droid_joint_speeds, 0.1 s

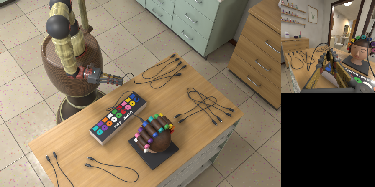R joints 46 19 45 131 108 90 -22, 438 -43 1033, 90 44 -8, 45 -88 14, 12. Torso joints 262. Base. Camera 1103 -831 2437, -30 46 -83, 82 58 2

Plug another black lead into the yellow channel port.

[-0.45, 0.64, -0.02, -0.54, 0.70, 0.32, 0.35, 1.00, 0.001, 0.000, 0.000, 0.00]
